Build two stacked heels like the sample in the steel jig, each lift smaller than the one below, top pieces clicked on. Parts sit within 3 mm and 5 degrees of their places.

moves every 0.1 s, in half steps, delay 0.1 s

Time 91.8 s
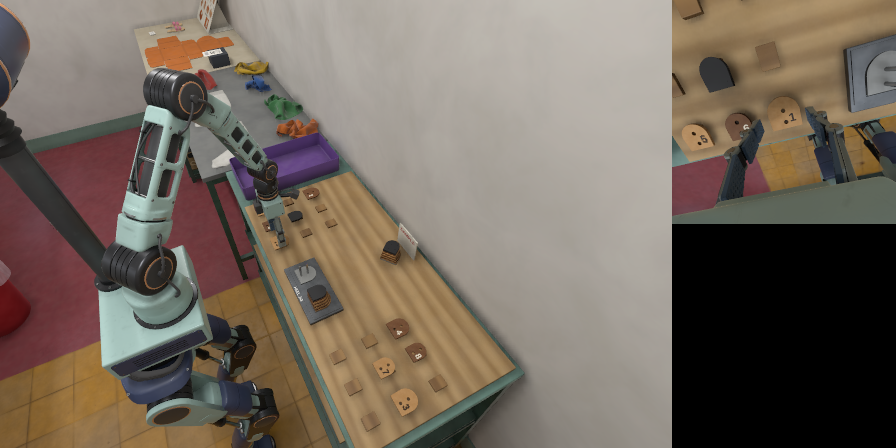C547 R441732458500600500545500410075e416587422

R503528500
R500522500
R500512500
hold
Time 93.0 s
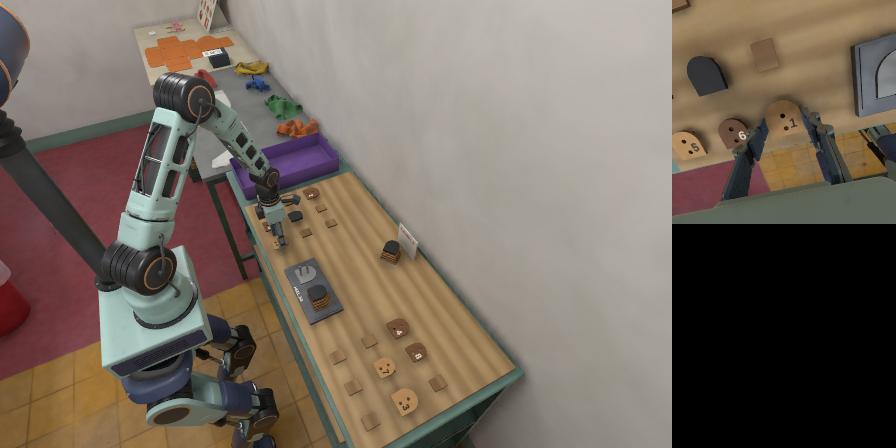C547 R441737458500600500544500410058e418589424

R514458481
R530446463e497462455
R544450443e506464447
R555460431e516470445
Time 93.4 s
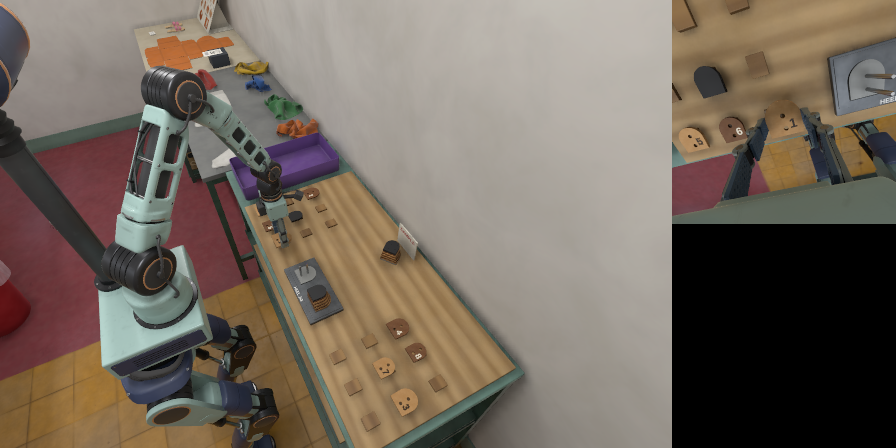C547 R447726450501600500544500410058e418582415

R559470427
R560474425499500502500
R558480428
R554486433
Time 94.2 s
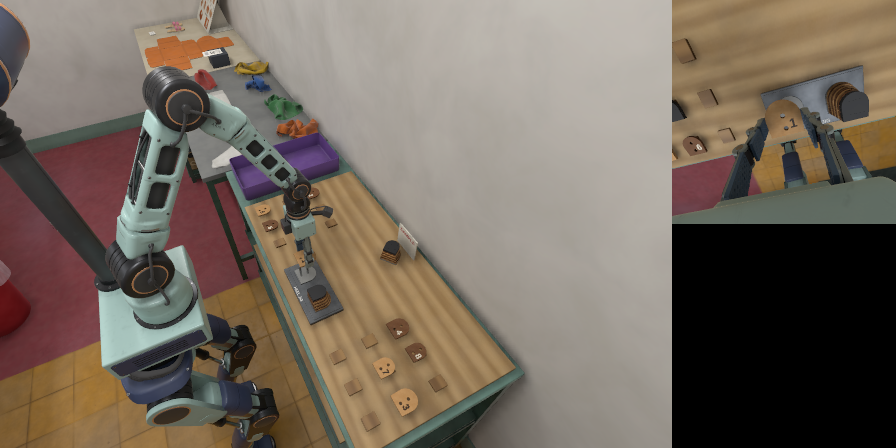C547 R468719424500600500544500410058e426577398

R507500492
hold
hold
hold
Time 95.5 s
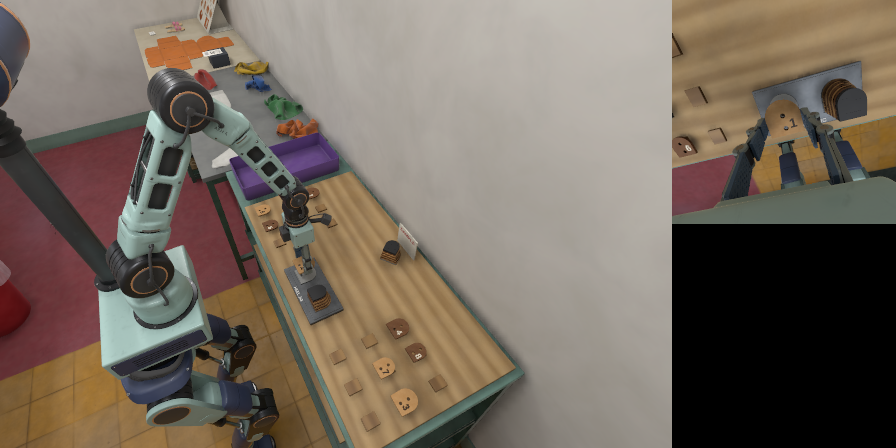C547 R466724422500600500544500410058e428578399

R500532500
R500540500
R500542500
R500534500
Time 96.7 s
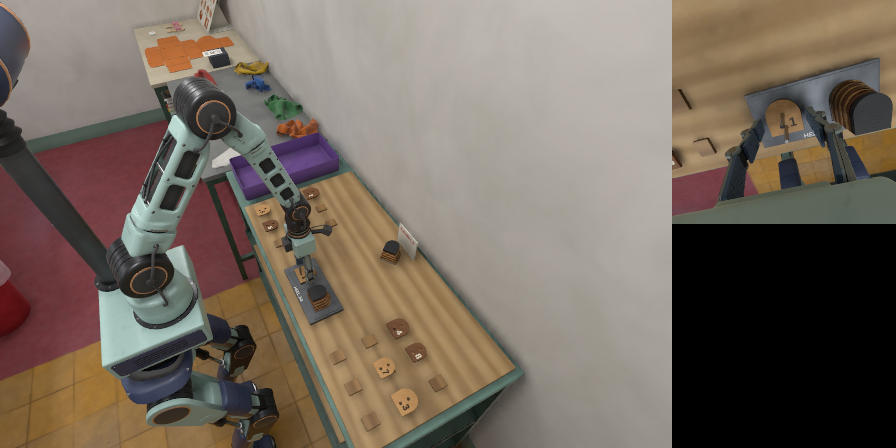C547 R466732422500600500544500410073e434583402

R501428535
R500428561
R500442582
R501464599
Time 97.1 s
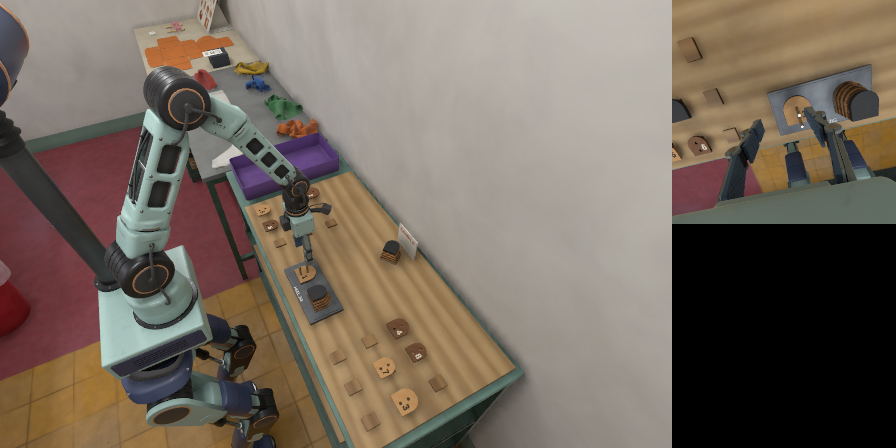C547 R466717434500600500544500410073e424577402

R501482605
R501494608500500500500
R501498608
R502500610
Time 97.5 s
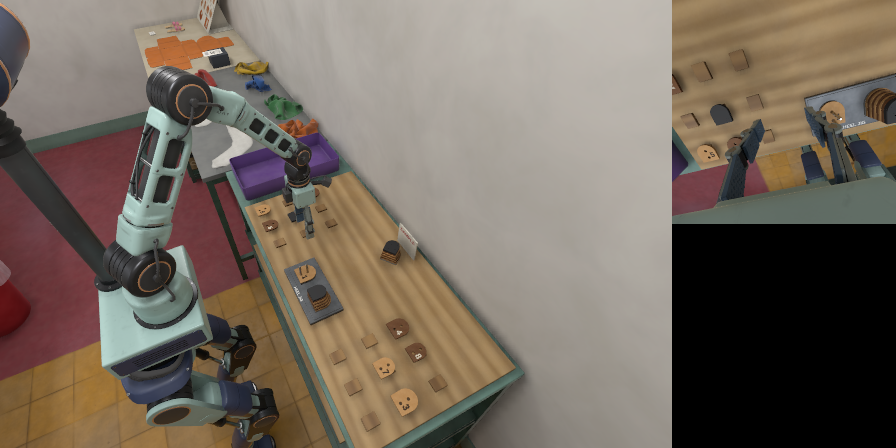C547 R466714458500600499544499410073e423583413

R501502608
R501502608
R500502606
R501502605
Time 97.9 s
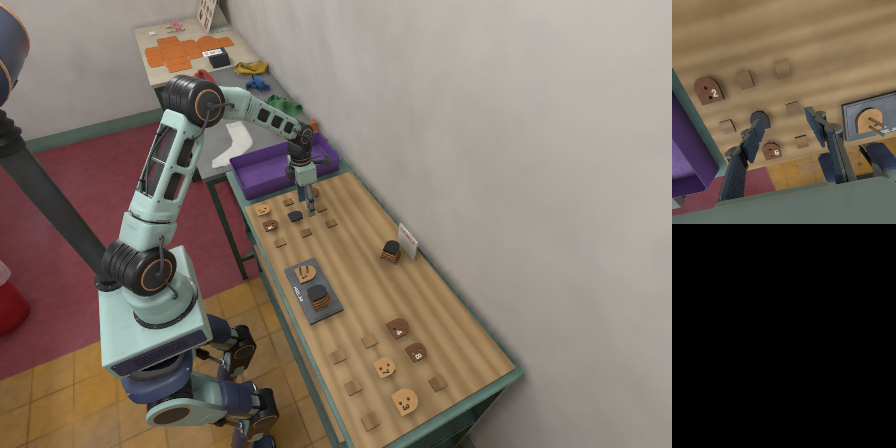C547 R466714482499600499544499410073e424593425

R501504608501498498500
R503516606
R501530605
R503546591
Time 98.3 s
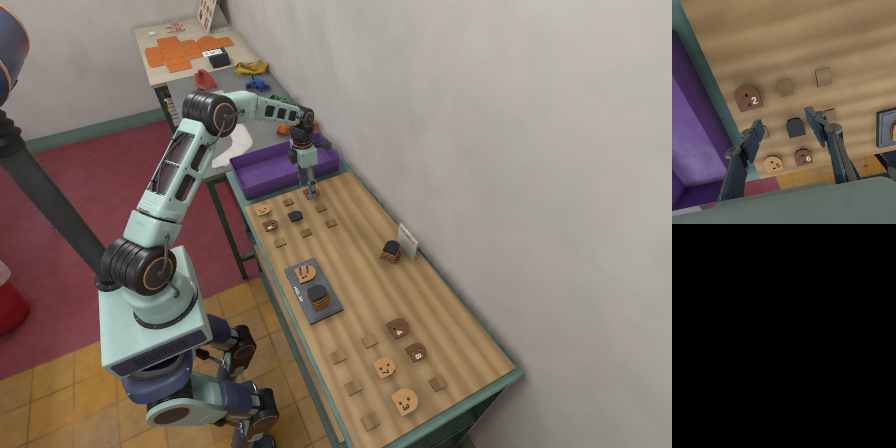C547 R466718505500600498544499410073e425610438

R501558578
R501558559
R501550544
R503536527
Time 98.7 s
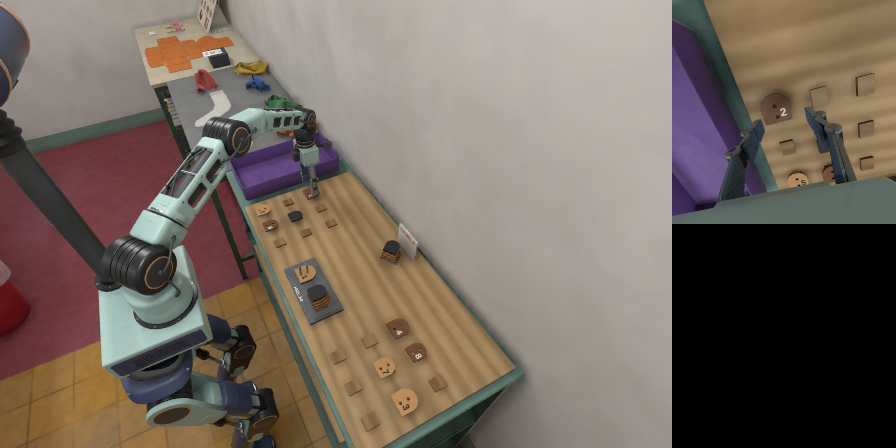C547 R466729518500600498544499410073e427631446

R501522514
R500510506
R500502503
hold
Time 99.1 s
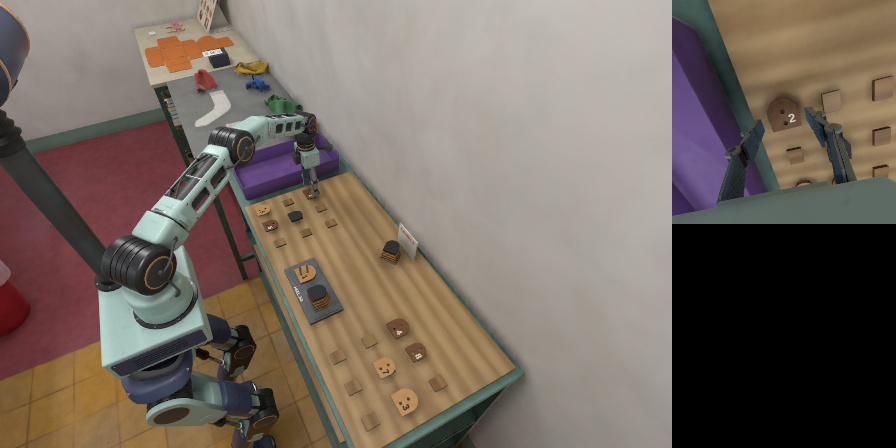C547 R466732520500600499544499410073e427635447

hold
R500510500
R500522500500502500500
R501524498
R501518498
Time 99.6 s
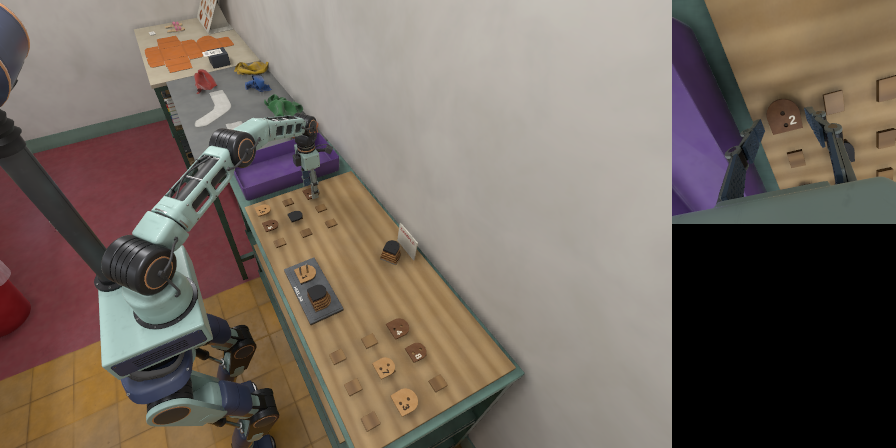C547 R466736520500600499544499410073e427637447

R500510500
hold
hold
R500500500500500500482
hold
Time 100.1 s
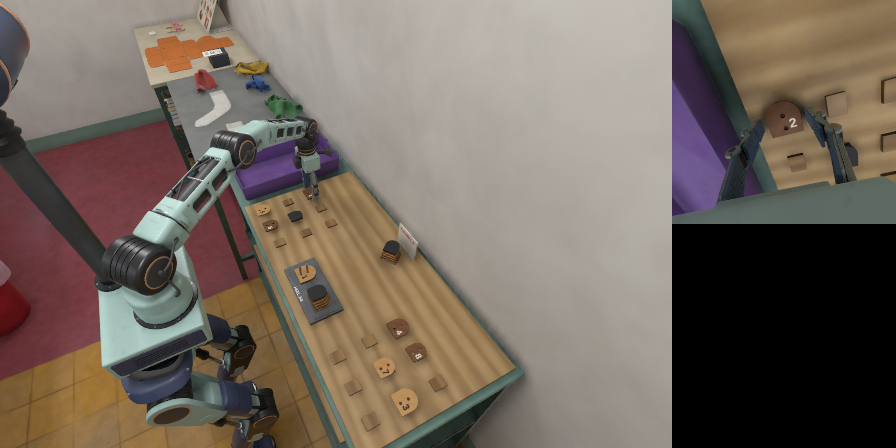C547 R466737520500600499544500410073e427638447

hold
hold
hold
R500500500500500500496
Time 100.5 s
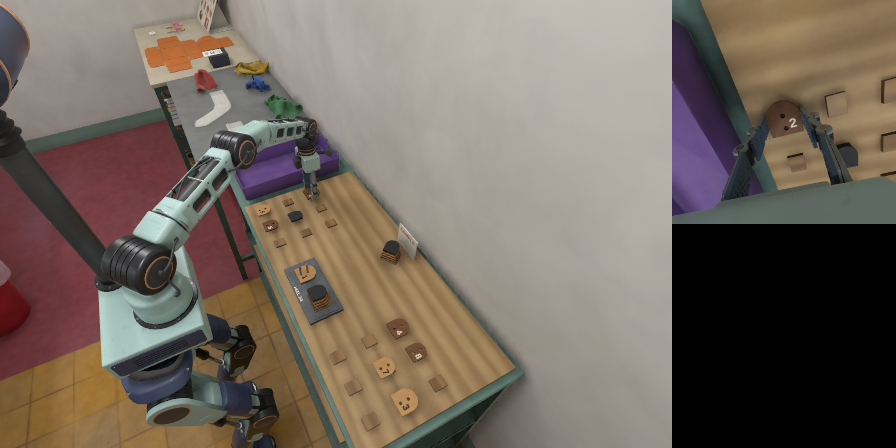C547 R466737520500600499544499410057e427638447

hold
hold
R500498500
R500486497
R499472492
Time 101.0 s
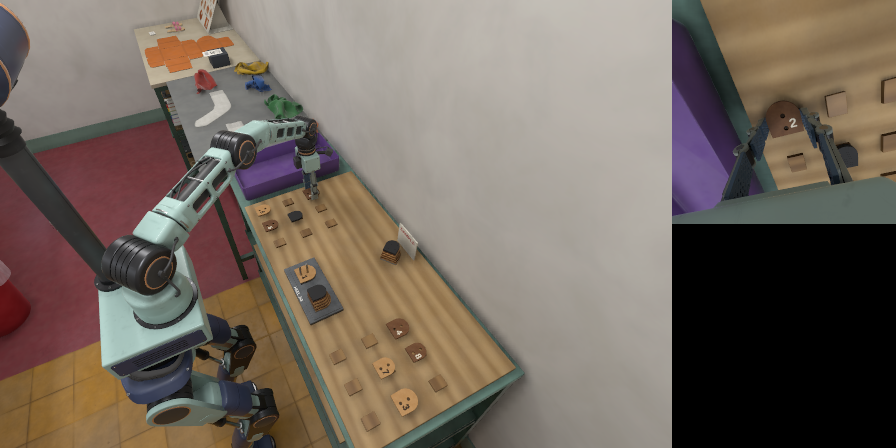C547 R466737520500600499544499410056e427637447

R501460466
R503456436
R503462412
R502474401
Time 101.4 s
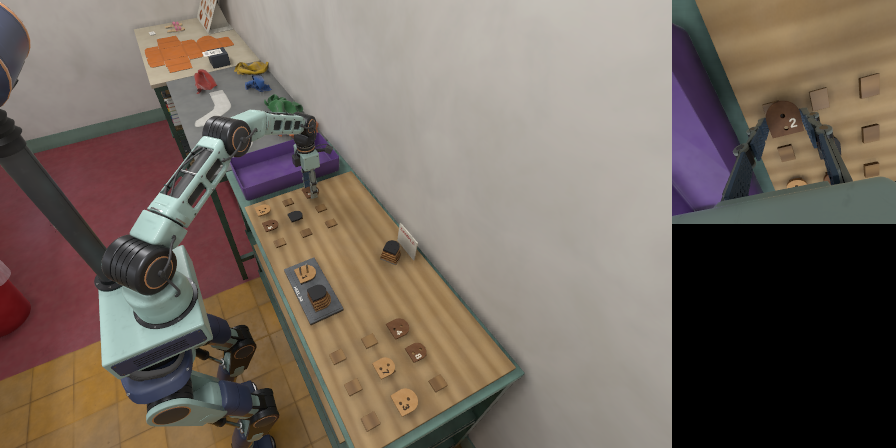C547 R467728510500600500544500410056e427617441

R500482397499500502500
R502482395
R503480394e493432451
R502482398
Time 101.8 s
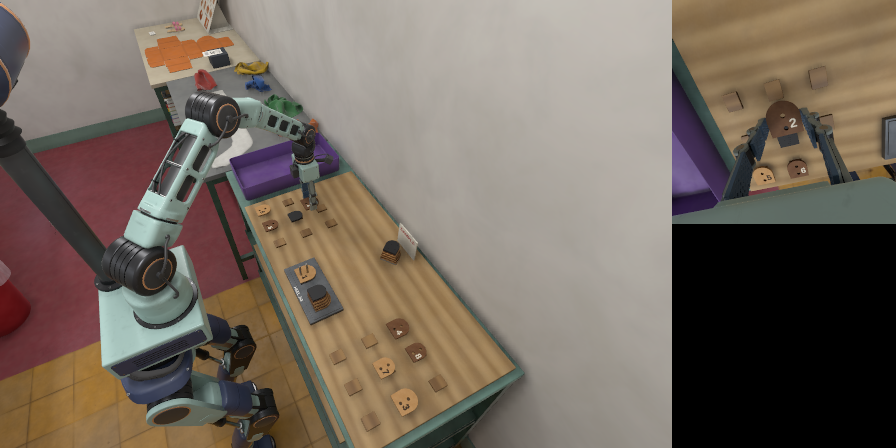C547 R467724488500600501544501410056e426599429

R500484397
R503484394
R503486396
R503490394
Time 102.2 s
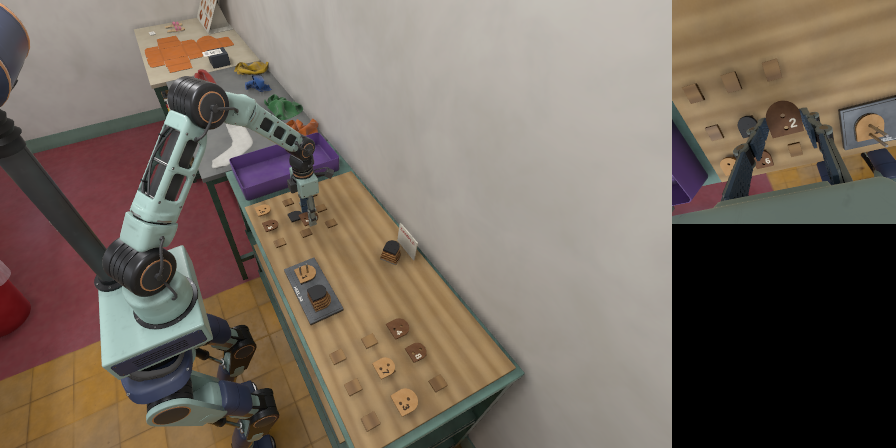C547 R468720464500600501544501410056e426587417

R503494396
R503498396
R502500398
R501500408
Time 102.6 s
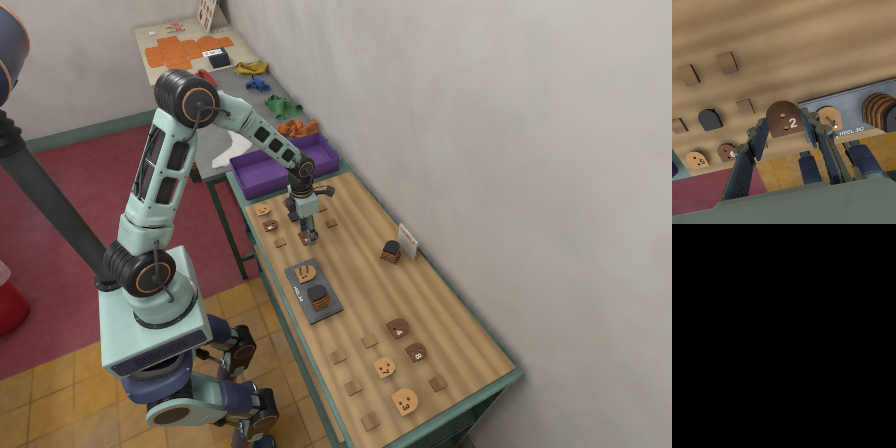C547 R469720441500600501544501410056e426580405

R502500422
R502500438497500500490
R502498459
R500500476
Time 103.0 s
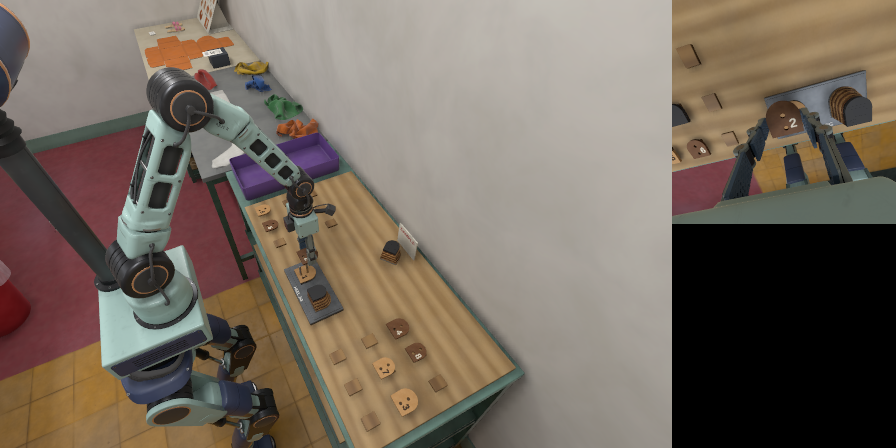C547 R469719425500600500544500410056e427577399

R499500489500500500500
R500500497
hold
hold
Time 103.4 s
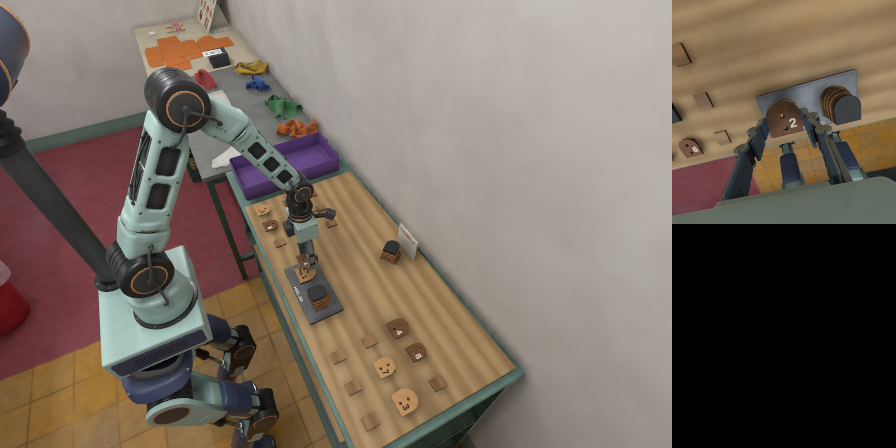C547 R469719423500600500544500410056e427577398

hold
hold
R491506495
R482510490
R484512491
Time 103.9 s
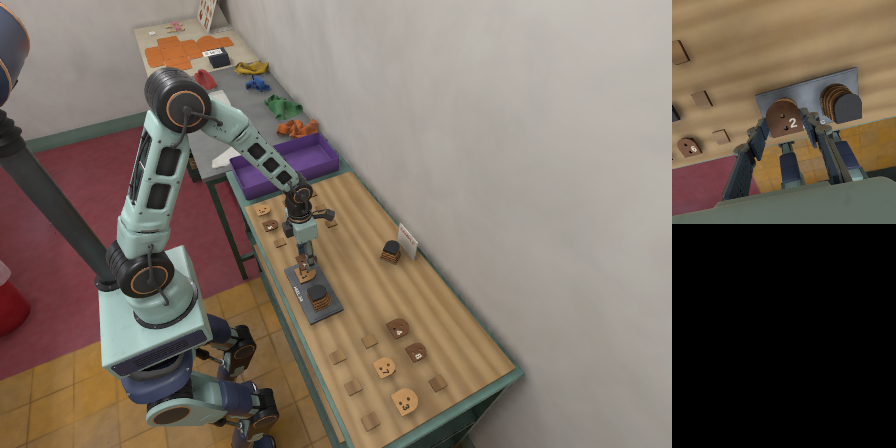C547 R467721422500600500544500410056e427577398

R490512496
R496512499
R500516500
R501532498
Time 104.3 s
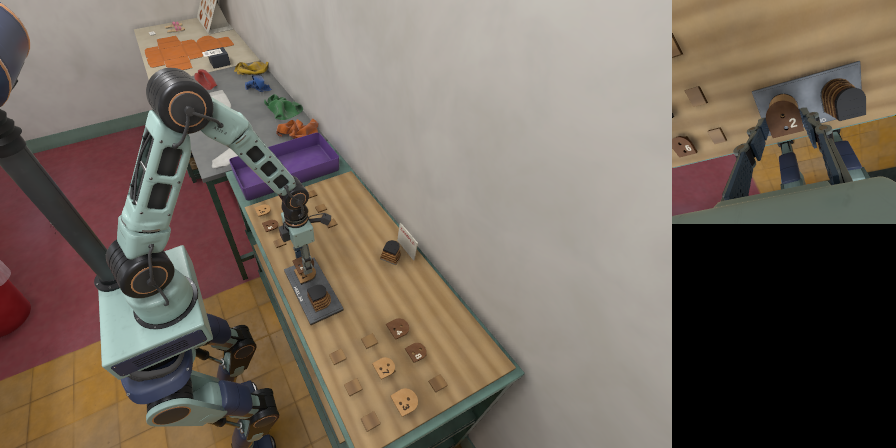C547 R466724421500600500544500410056e428578399

R500548500
R500548500
R500536500500500500512
R500518500
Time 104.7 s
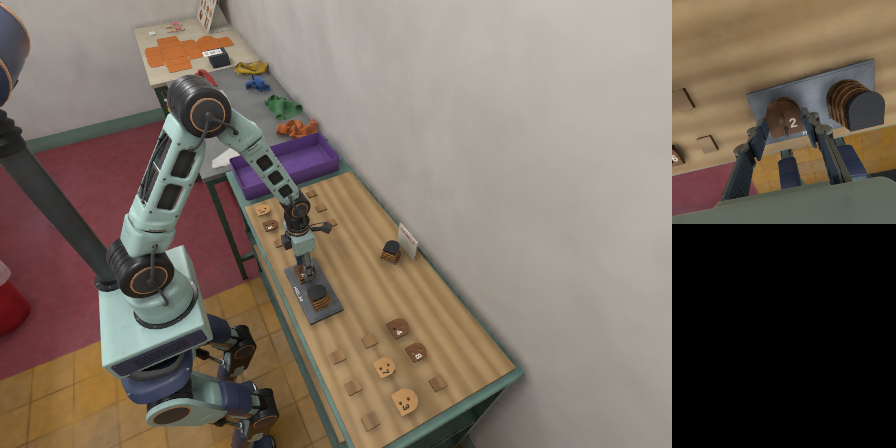C547 R466733421500600500544500410057e435584403

R500504500
hold
R500498500500500500503
R500488500
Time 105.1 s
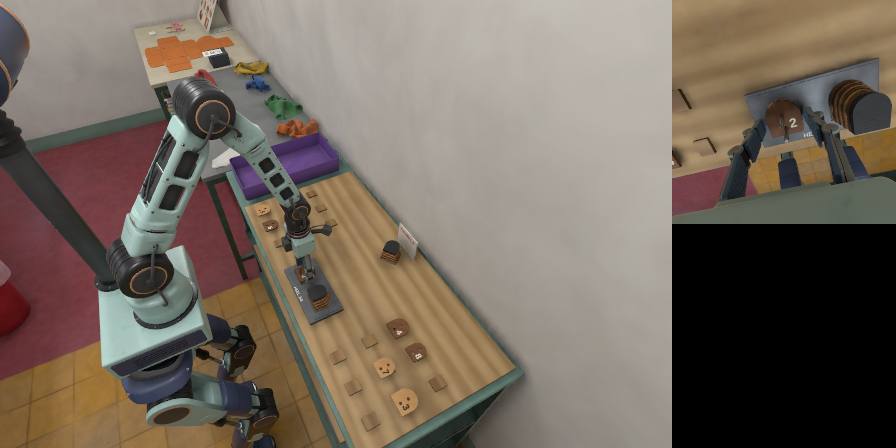C547 R466734421500600500544500410071e435584403

R503470497
R510446485
R521430470
R532432451
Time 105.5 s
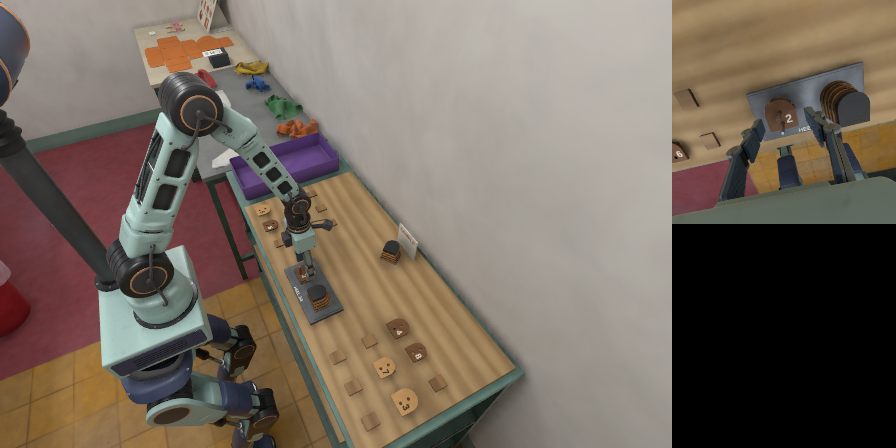C547 R469723418500600500544500410071e429578397

R544444435500500500500
R554460423
R558476418
R558490415
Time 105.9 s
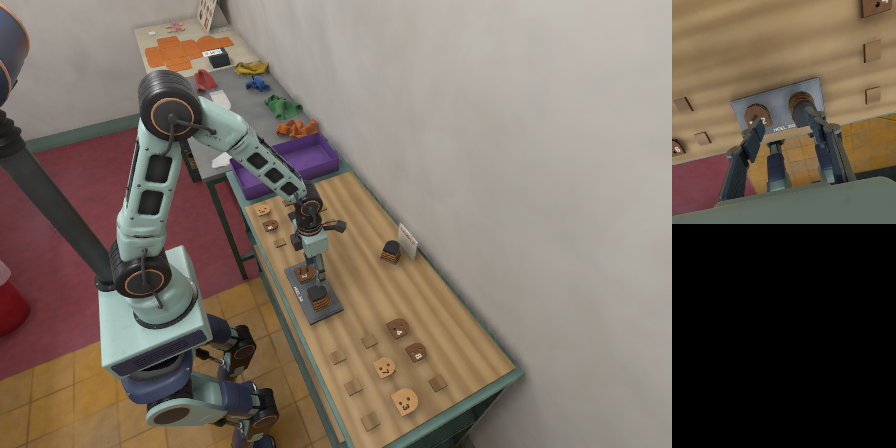C547 R480713402500600500544500410071e429574386

R560496414
R560500414
R558500415
R558500415
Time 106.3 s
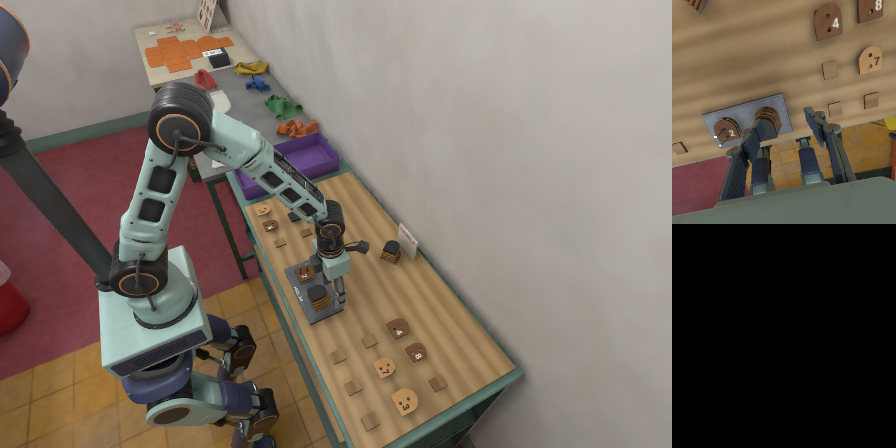C547 R493713383500600500544500410071e436577378

R560500414
R560502414
R558502415
R558500415
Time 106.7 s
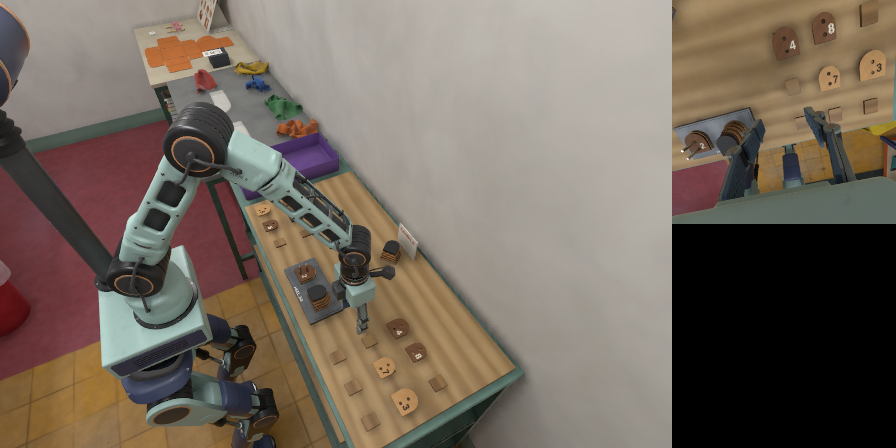C547 R506713364499600500544500410071e444582370

R558500415
R558504415
R558510415
R558524418
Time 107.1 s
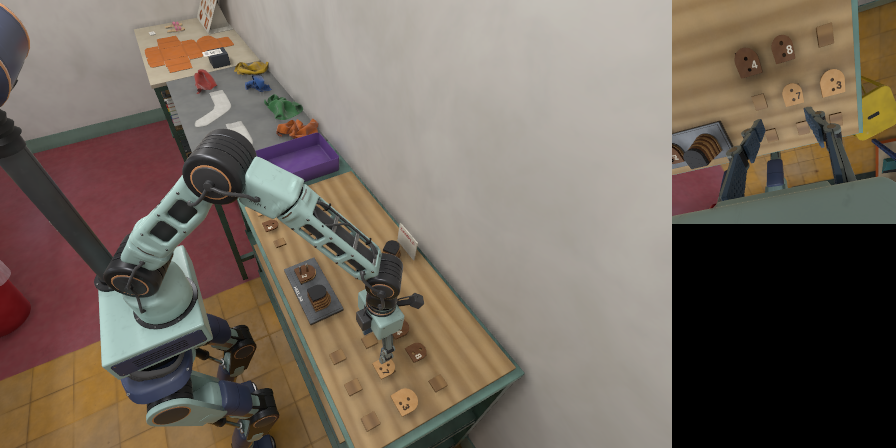C547 R519714345499600500544500410071e453589361

R556538421
R547550432
R539558444
R531556458
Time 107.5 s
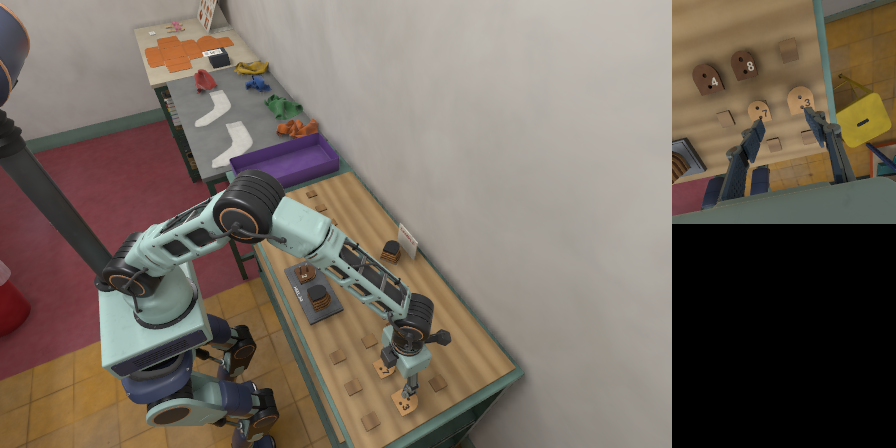C547 R529722331499600500544501410071e461600354

R524548470
R514532481
R508518491
R504508495
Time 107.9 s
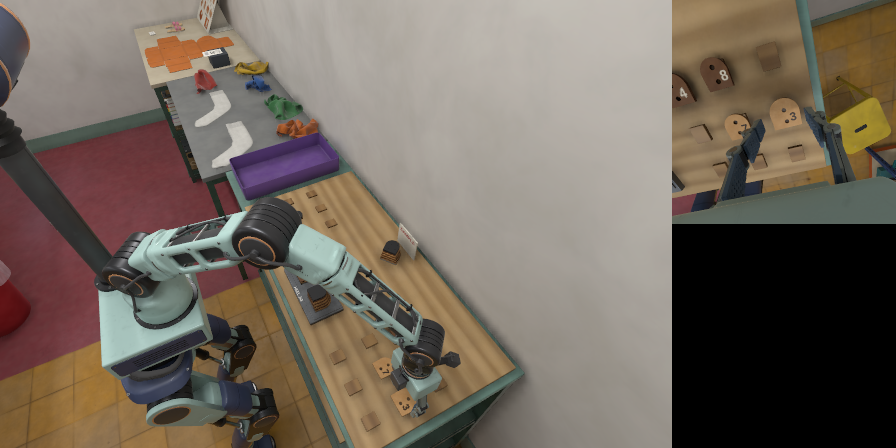C547 R534732325500600500544500410071e467611349

hold
R500500500
hold
R499502502
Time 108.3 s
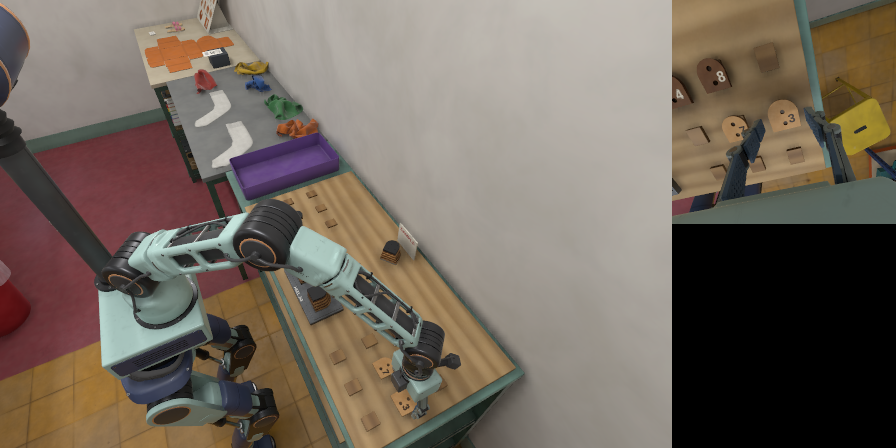C547 R534732324500600500544500410071e467611349

R499512502e506508505
R499522502e507514504
R500524500e508514499
R500520497e507512498
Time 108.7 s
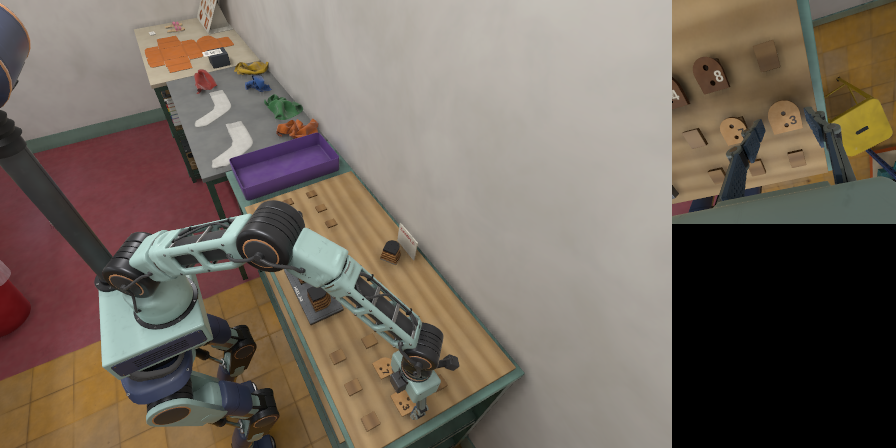C547 R534736325500600500544500410071e468613349

hold
R500504500
R500498500500500500482
hold
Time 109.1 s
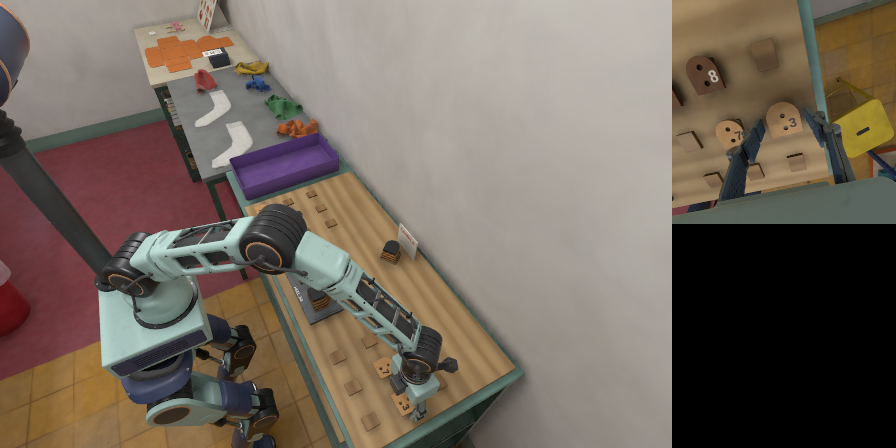C547 R534737324500600500544500410071e469614349

R500500500
hold
hold
R500500500500500500496
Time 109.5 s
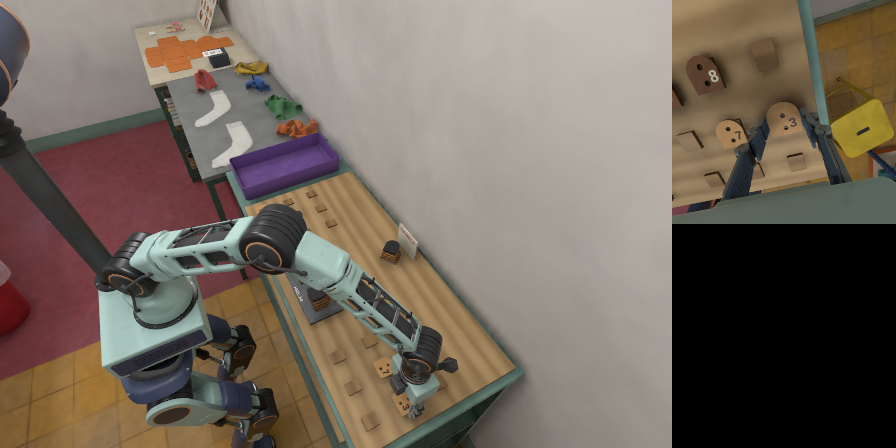C547 R534737324500600500544500410055e469614349

hold
hold
R500498500
R499488502
R496474507
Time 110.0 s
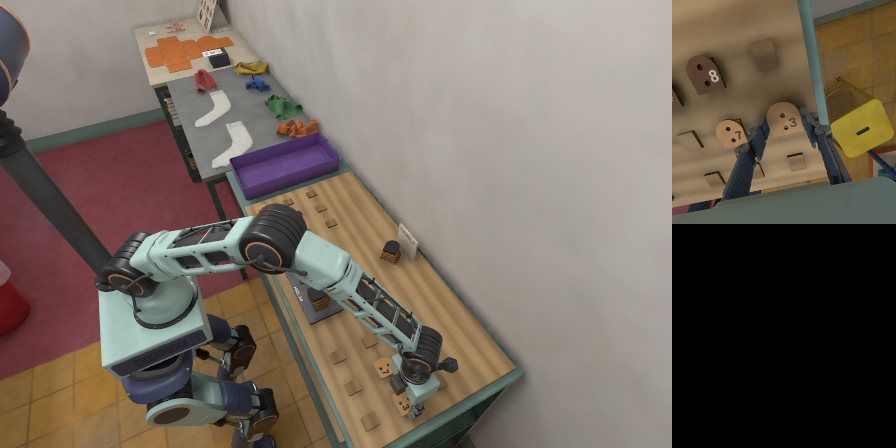C547 R534736325500600500544500410054e468613349

R483462528
R466460550
R454466571
R447478581
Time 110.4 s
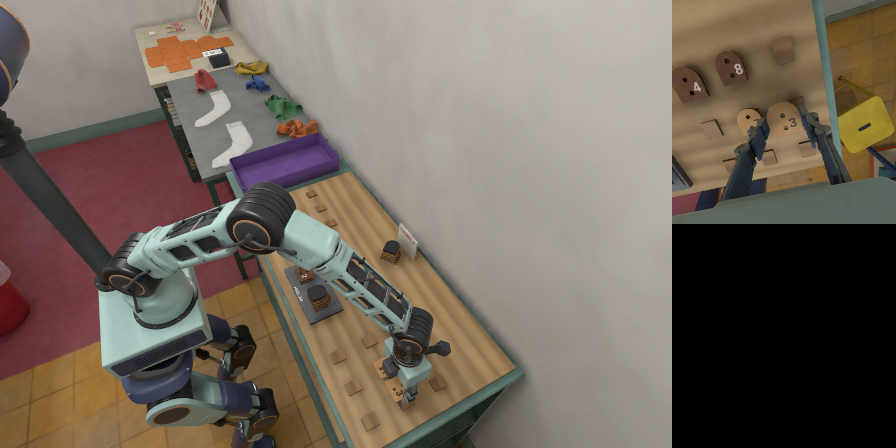C547 R527728335501600500544499410054e463602355

R445484584
R445484584
R445482587
R446484586
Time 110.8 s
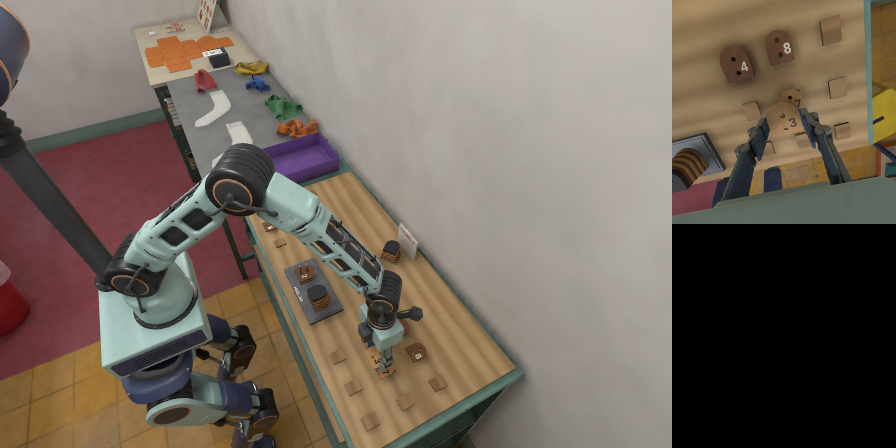C547 R515725354501600499544499410054e455591366

R445484584
R445484584
R443486586
R445488587
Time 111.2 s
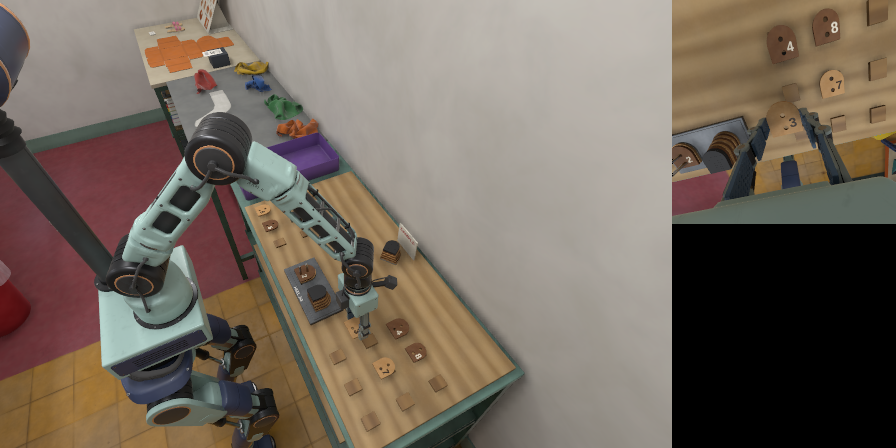C547 R504722370501600500544499410054e449585373

R446488586
R445490584
R443494586
R445498587
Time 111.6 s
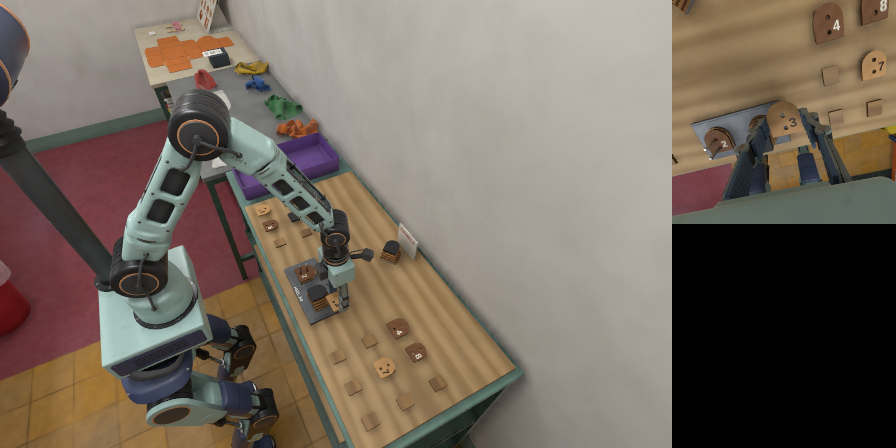C547 R490719392500600500544499410054e438579384

R445498587
R445500587
R449500580
R453500575
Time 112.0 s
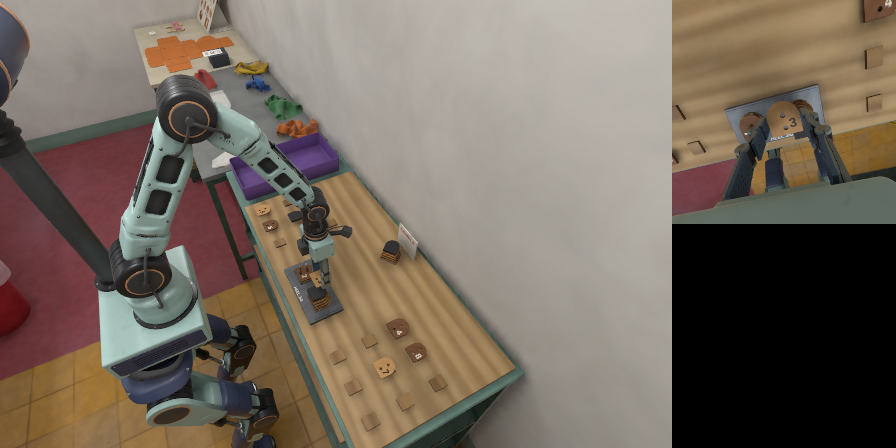C547 R478719410500600499544499410054e431577393

R459500565
R468500549502500501490
R478500534
R487500521
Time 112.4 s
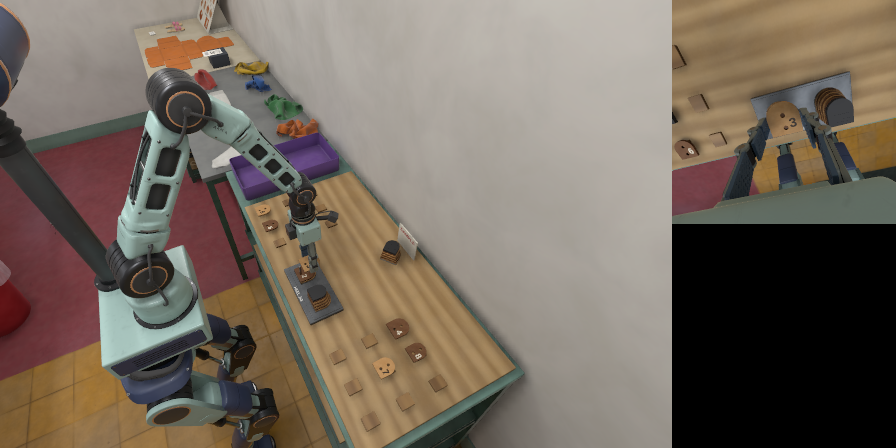C547 R470719422500600500544500410054e427577398

R495500509500500500500
hold
hold
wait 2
R488504495
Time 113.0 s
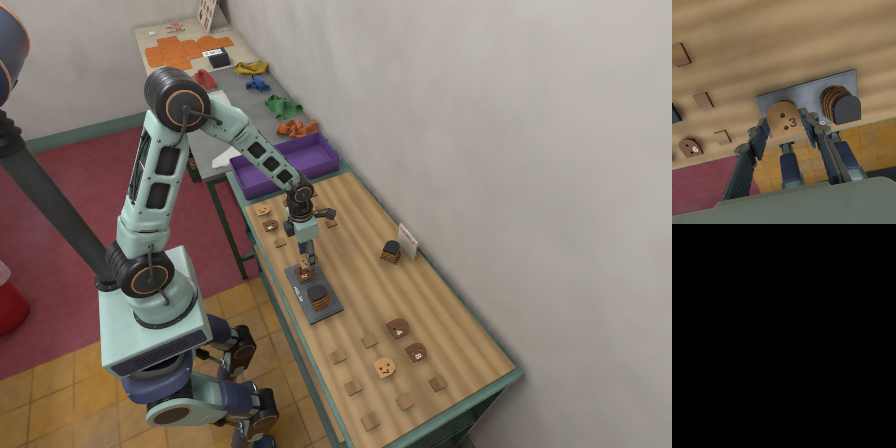C547 R469719423500600500544500410054e427577398

R480510490
R484512491
R493512496
R497512500
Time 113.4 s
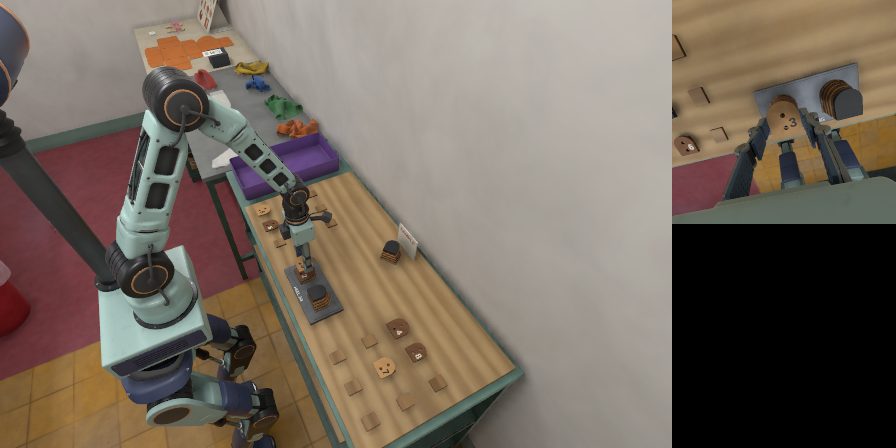C547 R466721421500600500544500410054e427577398

R500516500
R498530499
R500542500
R500542500
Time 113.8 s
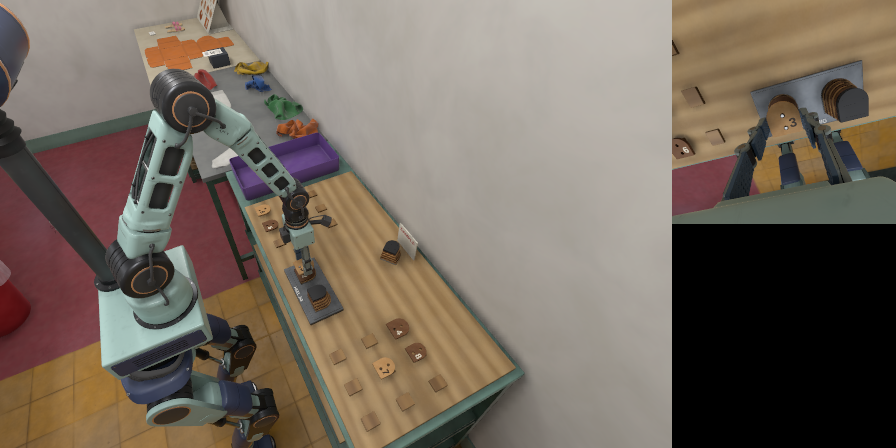C547 R466727421500600500544500410054e431581401

R500530500500498500512
R500514500
R500504500501500498500
hold
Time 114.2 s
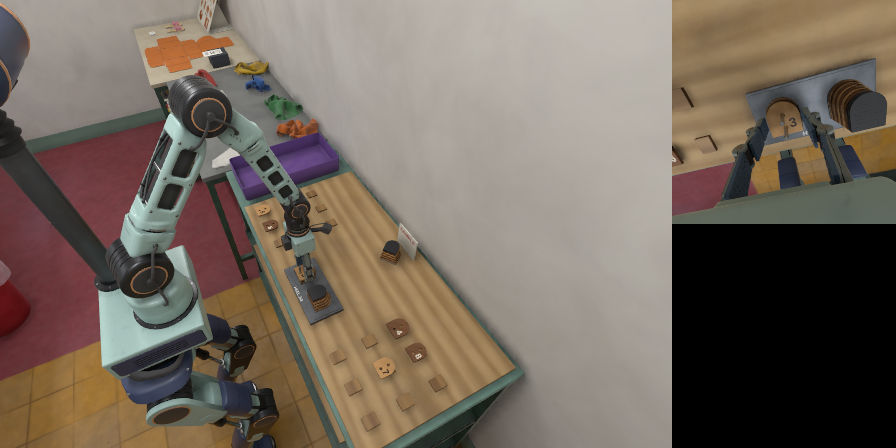C547 R466732421500600500545500410066e434583403

R500498500500500500503
R500486500
R501470498
R514448491
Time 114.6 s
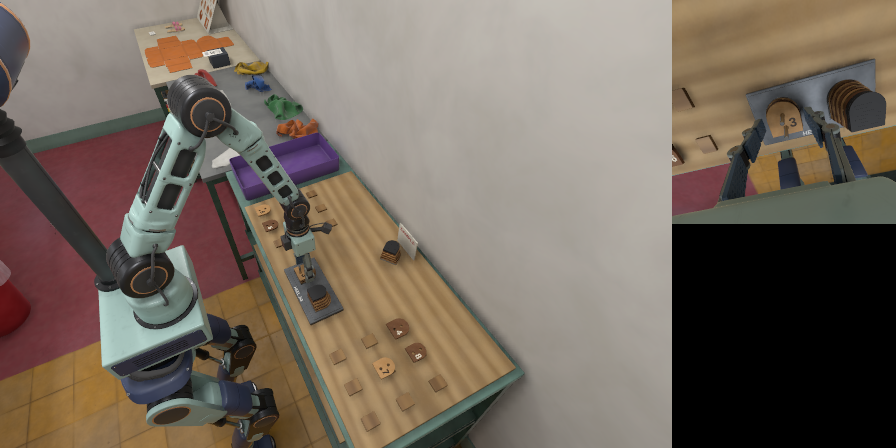C547 R466730421500600500544500410069e431581401

R530434481
R553448464
R575470448
R585488442
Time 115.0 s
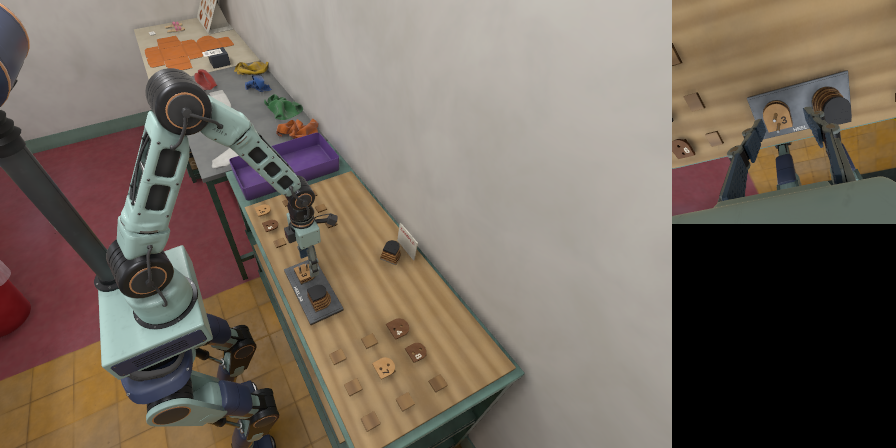C547 R475719415500600500544500410069e430577393

R587498440e541518483
R588502439
R587502440
R585500439
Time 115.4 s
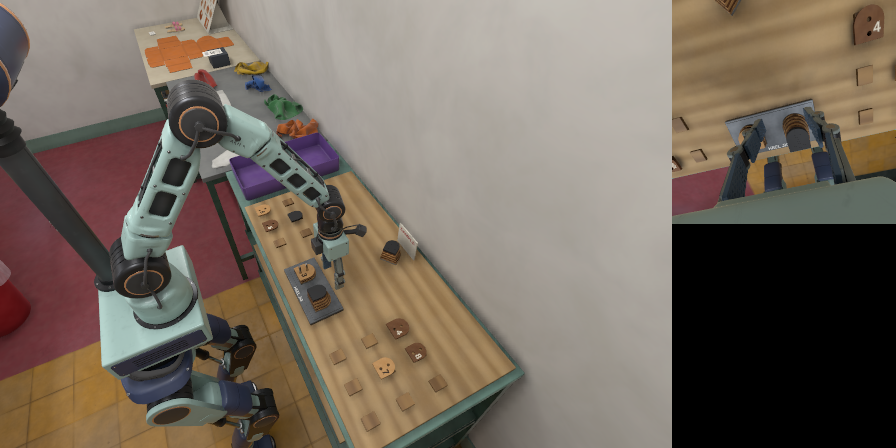C547 R494718402499600500544500410069e440582389

R584500441
R587500440
R588502439
R587502440
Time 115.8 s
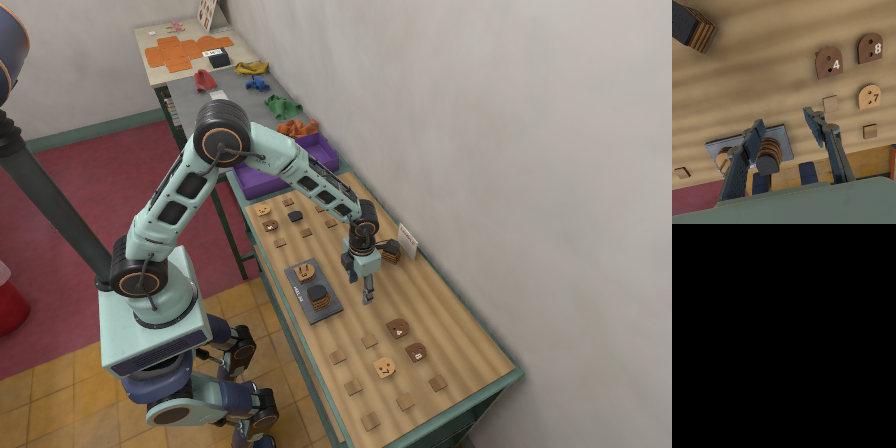C547 R514718389499600500545500410069e451589383

R583506442
R576524447
R566542455
R543554472
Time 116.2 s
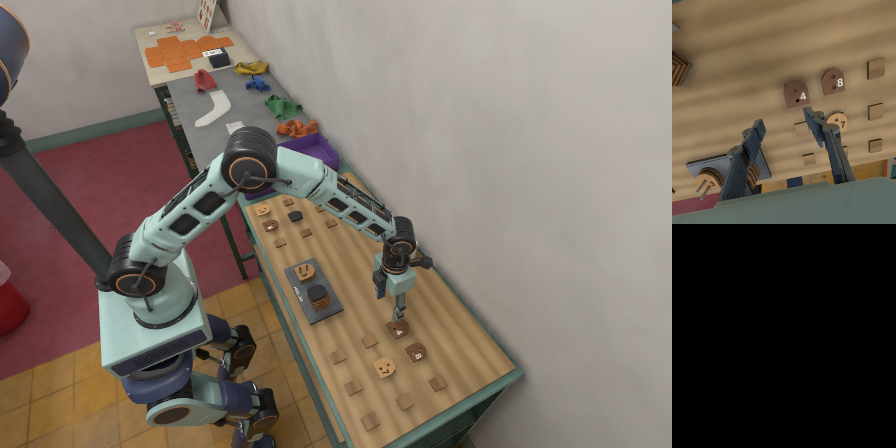C547 R531721377499600500544500410069e462601377

R519552487
R507540495
R503524500
R500510500
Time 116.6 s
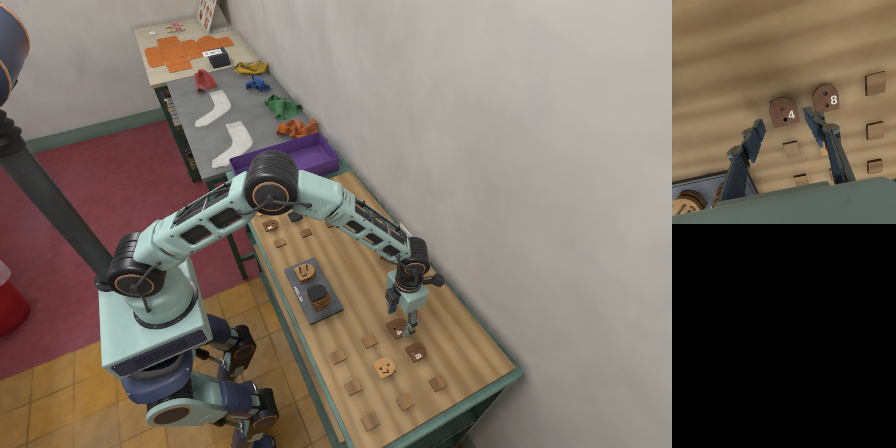C547 R536731374499600500544500410069e467608376

hold
R500500500
hold
R502502501
R500512503
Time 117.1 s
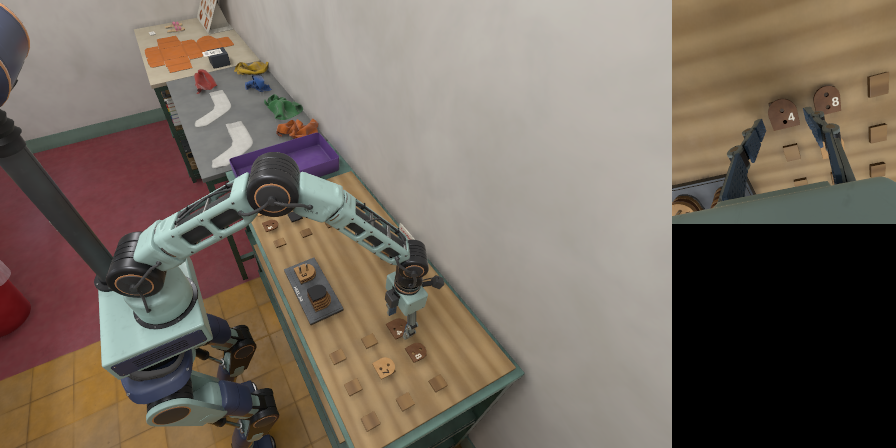C547 R536732374500600500544500410069e467608376

R500522503
R502526501
R500522500
R500512500
